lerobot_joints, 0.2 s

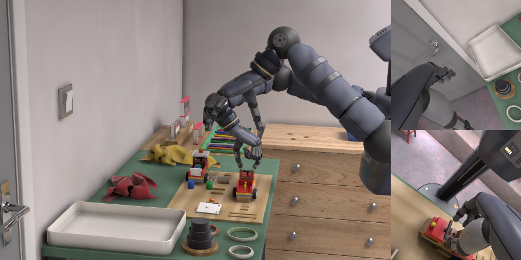R joints 106 26 -111 81 -43 100 56, 468 -131 948, 0 0 -100, -100 8 0, 17, tips 15 24 124, 15 69 125, 6 44 74, -10 40 65, -21 39 59. L joints 121 66 -80 91 88 -95 25, 520 390 1200, 0 0 -100, -100 0 0, 96, tips 15 12 123, 21 -106 124, 4 -106 125, -13 -107 122, -28 -104 102. Torso joints 620. Camera 533 1865 1550, 5 -97 -24, -100 -6 2
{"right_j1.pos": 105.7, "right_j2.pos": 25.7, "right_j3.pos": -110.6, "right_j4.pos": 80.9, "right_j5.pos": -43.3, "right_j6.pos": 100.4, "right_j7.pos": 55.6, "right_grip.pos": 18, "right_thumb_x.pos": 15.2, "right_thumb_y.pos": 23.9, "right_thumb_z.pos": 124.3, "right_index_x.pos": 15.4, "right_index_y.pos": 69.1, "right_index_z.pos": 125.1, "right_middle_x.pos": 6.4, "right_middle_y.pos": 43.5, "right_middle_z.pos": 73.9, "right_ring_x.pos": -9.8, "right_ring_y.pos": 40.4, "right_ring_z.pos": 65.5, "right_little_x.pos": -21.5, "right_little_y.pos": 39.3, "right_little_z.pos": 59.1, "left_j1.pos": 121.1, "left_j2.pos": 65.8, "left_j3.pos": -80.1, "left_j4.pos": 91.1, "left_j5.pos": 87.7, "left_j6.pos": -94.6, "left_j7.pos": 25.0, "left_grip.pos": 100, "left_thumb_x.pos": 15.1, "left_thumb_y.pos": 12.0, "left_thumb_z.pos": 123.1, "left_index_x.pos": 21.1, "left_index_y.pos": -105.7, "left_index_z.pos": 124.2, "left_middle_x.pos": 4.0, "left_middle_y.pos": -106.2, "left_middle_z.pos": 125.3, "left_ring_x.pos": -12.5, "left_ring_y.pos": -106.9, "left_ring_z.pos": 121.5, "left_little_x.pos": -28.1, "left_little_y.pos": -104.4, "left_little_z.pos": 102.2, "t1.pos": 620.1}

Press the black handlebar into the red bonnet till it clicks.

{"right_j1.pos": 105.5, "right_j2.pos": 25.7, "right_j3.pos": -110.6, "right_j4.pos": 80.9, "right_j5.pos": -43.4, "right_j6.pos": 100.3, "right_j7.pos": 55.5, "right_grip.pos": 13, "right_thumb_x.pos": 15.2, "right_thumb_y.pos": 26.4, "right_thumb_z.pos": 124.5, "right_index_x.pos": 15.1, "right_index_y.pos": 64.9, "right_index_z.pos": 125.5, "right_middle_x.pos": 6.4, "right_middle_y.pos": 43.5, "right_middle_z.pos": 75.0, "right_ring_x.pos": -9.8, "right_ring_y.pos": 40.4, "right_ring_z.pos": 66.6, "right_little_x.pos": -20.4, "right_little_y.pos": 39.3, "right_little_z.pos": 59.3, "left_j1.pos": 121.1, "left_j2.pos": 65.7, "left_j3.pos": -80.1, "left_j4.pos": 91.1, "left_j5.pos": 87.7, "left_j6.pos": -94.6, "left_j7.pos": 25.0, "left_grip.pos": 100, "left_thumb_x.pos": 15.1, "left_thumb_y.pos": 12.0, "left_thumb_z.pos": 123.1, "left_index_x.pos": 21.1, "left_index_y.pos": -105.7, "left_index_z.pos": 124.2, "left_middle_x.pos": 4.0, "left_middle_y.pos": -106.2, "left_middle_z.pos": 125.3, "left_ring_x.pos": -12.5, "left_ring_y.pos": -106.9, "left_ring_z.pos": 121.5, "left_little_x.pos": -28.1, "left_little_y.pos": -104.4, "left_little_z.pos": 102.2, "t1.pos": 620.1}
